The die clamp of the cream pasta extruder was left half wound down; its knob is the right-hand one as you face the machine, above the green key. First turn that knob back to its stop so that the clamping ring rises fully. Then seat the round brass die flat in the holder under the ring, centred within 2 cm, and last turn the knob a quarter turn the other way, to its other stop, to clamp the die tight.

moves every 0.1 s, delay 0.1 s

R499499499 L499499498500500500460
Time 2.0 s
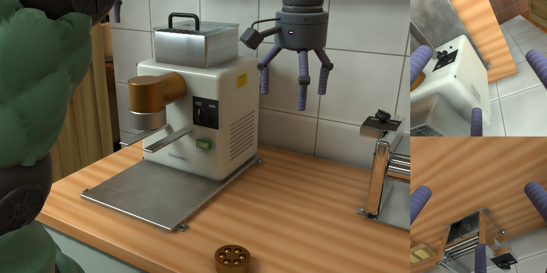C522 R535556427500600500416500554102e495466353 L427537528500600500416500554102e383478451

R496504497500497500500 L501501491500499497460
R490513495500492500500 L503505480501498493460
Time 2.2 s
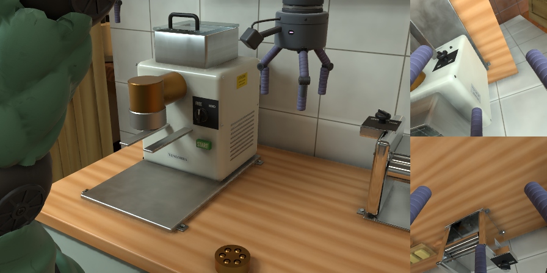C522 R535556427500600500416500554102e495466353 L427537527500600500416500554102e383478451

R483525492500486500500 L507510465502496487500
R476535489500481500500 L510515449503493482500
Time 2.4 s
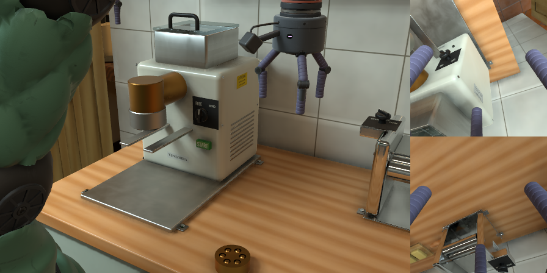C522 R533560426500600500413500548102e495466353 L428539523505600501415504553091e379474447

R473541488500477500500 L513520438504492478460
R473543488500475500500 L516523432504491477500
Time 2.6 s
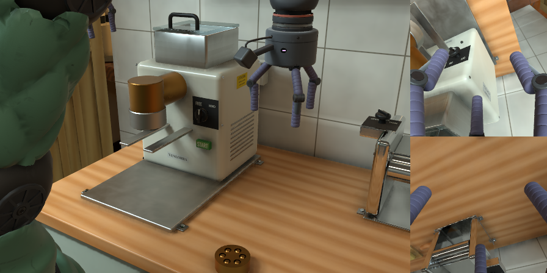C522 R529566424500600500407500538102e495466353 L430542515516599503414512549054e372468440

R474542489501474500500 L519524430505491478500
R476542489501474500500 L521525431505490479500
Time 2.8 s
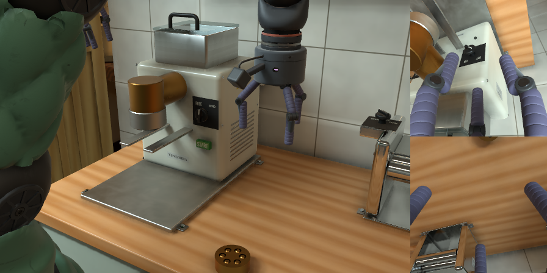C522 R526571423500600500404500528102e495467353 L432545507525597506414520546051e369465436

R477540490500474500500 L523526432506490480500
R479538490500474500500 L524527433506490480500
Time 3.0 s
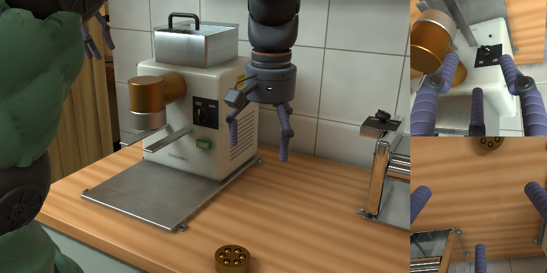C522 R521580421500600500401500510102e495468354 L437550493537592512414530542051e361460425

R480536492500474500500 L526527435507490480500
R482535492500474500500 L528528436508490480500
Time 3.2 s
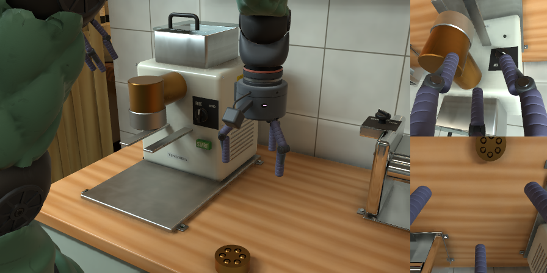C522 R519584420500600500400500500102e496469355 L440554486544588516415535539051e359459422

R483534493500474500500 L532529439508489480500
R485533493501474500500 L534530442509489480500
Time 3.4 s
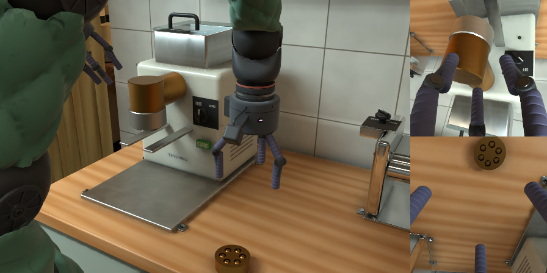C522 R515591419500600499402500482102e497471358 L445560474554581524418545535051e357458416

R486531494501474500500 L536530447509489479500
R488530494501474500500 L538529452509490477500
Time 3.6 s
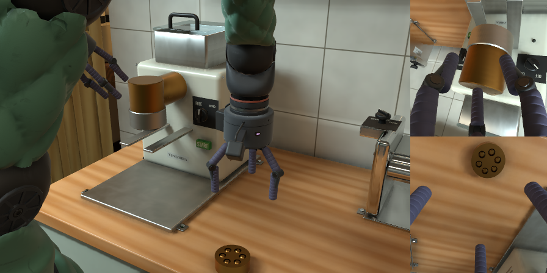C522 R514595418500600500404500471102e497472358 L449564467559575529420550533051e358458416

R489529495500474500500 L540526458509491476500
R490528495500474500500 L541524464509493475500
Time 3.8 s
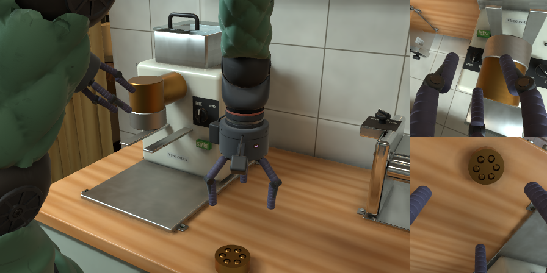C522 R511602417500600500411500455102e499475361 L457569459567564538426559531051e365461419

R492527496500474500500 L540523473510492476500
R493526497500474500500 L539522481511490477500
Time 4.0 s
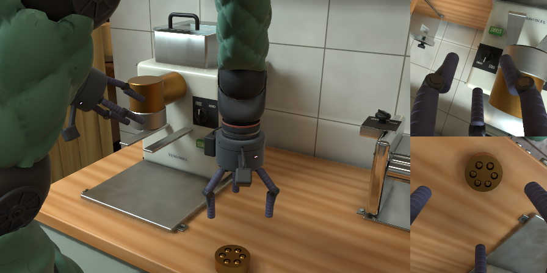C522 R510605417500600500416500445102e499476362 L462572455571556542431565531051e370463421

R494526497500474500500 L536521490512488480500
R494525498500474500500 L534519498512486482500
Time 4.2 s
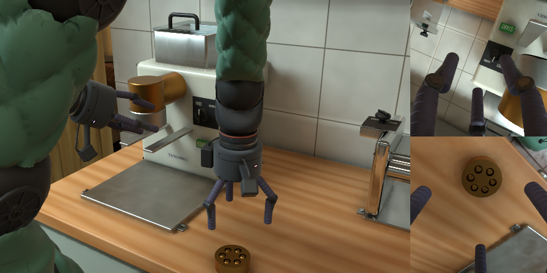C522 R510609417500600500425500434102e501478364 L468576452575544549437571531051e381469425

R496524498501477500500 L531516506513483484500
R497523499501482500500 L528514512512481485500
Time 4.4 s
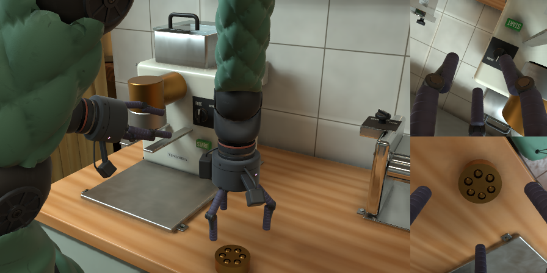C522 R509614416499600500435499424102e502480366 L473579452574534558442575531051e393476428

R498518499501488499500 L525512517512479487500
R498511499 L523510521510478488500
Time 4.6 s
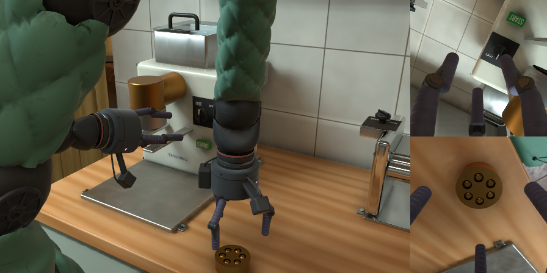C522 R509618416499600500443500418102e503483368 L478581455570524567445578530051e404483428

L520508525509478489500
R498500499500499500500 L518506528508477489500
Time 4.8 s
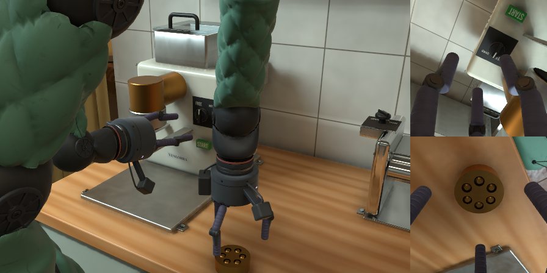C522 R508620416500600500446500416102e504484369 L482583458563516576446580528051e413490427

L516505532507476489500
L514504536506476490500
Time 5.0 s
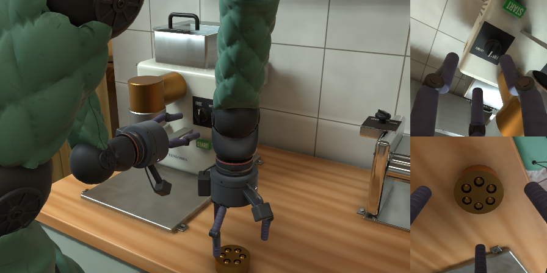C522 R508620416500600500446500416102e504485369 L485584464552508585448582524051e423499425

L512503535505477491500
L509501533503480492500
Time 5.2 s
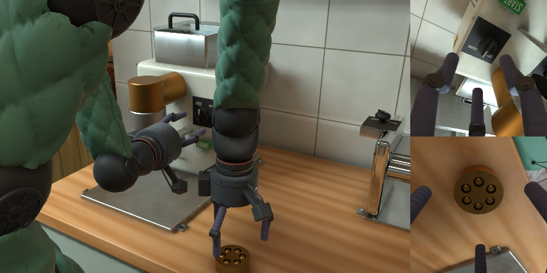C522 R508620416500600500446500416102e504485369 L488585470540503591450584520051e428504424

L506500524502486494500
L503499514501492496500
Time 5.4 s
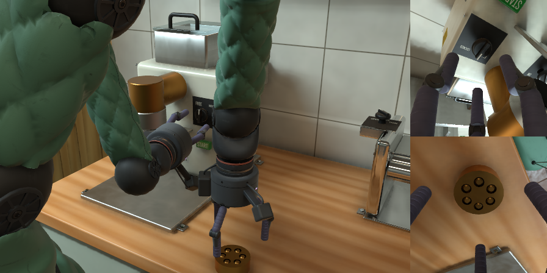C522 R508620416500600500446500416102e504485369 L489585473533500594451585517051e430506424

hold
hold
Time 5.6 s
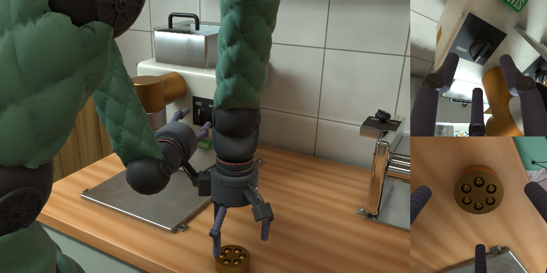C522 R508620416500600500446500416102e504485369 L489586476529499596452586515051e431508425

hold
hold
hold
